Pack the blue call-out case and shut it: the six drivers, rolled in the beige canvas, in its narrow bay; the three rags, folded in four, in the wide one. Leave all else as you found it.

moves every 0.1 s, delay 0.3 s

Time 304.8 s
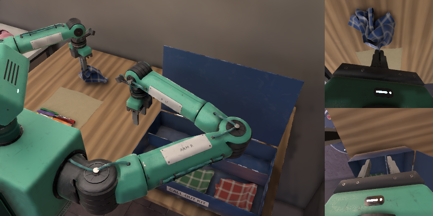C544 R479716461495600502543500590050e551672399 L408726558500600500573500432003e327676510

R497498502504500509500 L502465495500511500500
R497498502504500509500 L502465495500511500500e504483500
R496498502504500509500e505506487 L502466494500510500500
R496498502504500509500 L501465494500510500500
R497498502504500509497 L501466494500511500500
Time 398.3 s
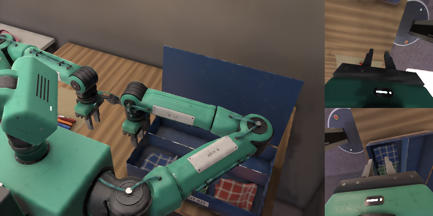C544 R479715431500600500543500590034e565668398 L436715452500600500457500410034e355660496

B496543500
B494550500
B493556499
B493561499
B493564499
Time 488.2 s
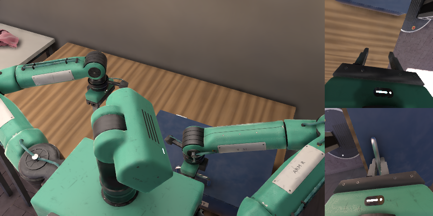C544 R527730406506599512543487589012e611648380 L447704456500600500457500410062e356662446

hold
R500499499
R500500499
R500501499
R500502499
hold
hold
hold
R500498499
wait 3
R500499499500500500524
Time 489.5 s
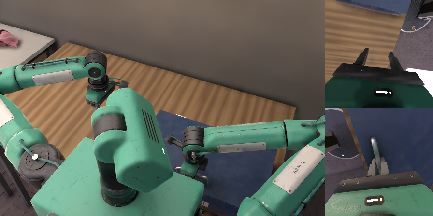C544 R527730406506599512543487589012e611648380 L447704456500600500457500410062e356662446

hold
hold
hold
hold
hold
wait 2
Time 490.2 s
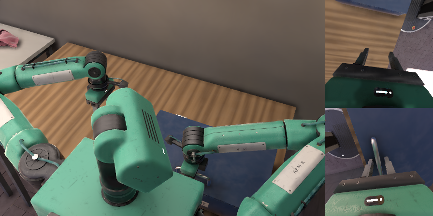C544 R527730406506599512543487589036e611648380 L447703456500600500457500410062e356662446

R500494498501500500500
R500487498501500500504
R500476497
R500468496499500500509
R501465497498500500500
R501464499497500501506e504483488
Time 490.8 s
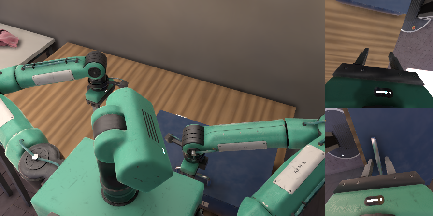C544 R527727405506599513543486589040e611647379 L447704456500600500457500410062e356662446

R501464499496500502500e504483487
R501464499495500502506
R502464499495500502500
R502466499495500502503
R502472499496500502500
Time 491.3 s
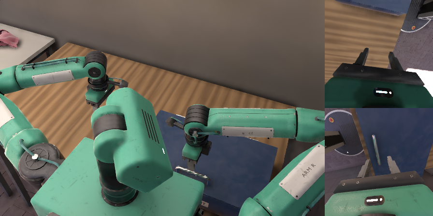C544 R527708405504600508543492590057e612637373 L447703456500600500457500410062e356662446

R501480499
R501490498499500501500
hold
hold
R500499499
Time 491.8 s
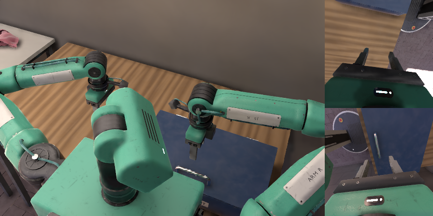C544 R528694405500600501543499590060e613632369 L447703456500600500457500410062e356662446

hold
hold
hold
hold
hold
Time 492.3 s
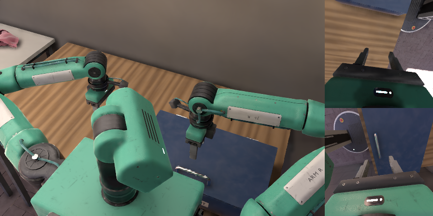C544 R528694405500600501543500590060e613632368 L447703456500600500457500410062e356662446

R500499499
hold
hold
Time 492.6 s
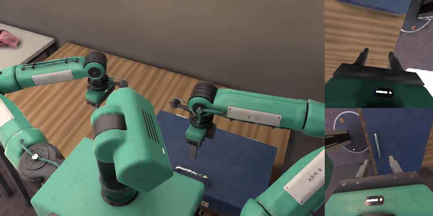C544 R528694405500600501543499590060e613632368 L447703456500600500457500410062e356662446

hold
hold
hold
hold
hold
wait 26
done
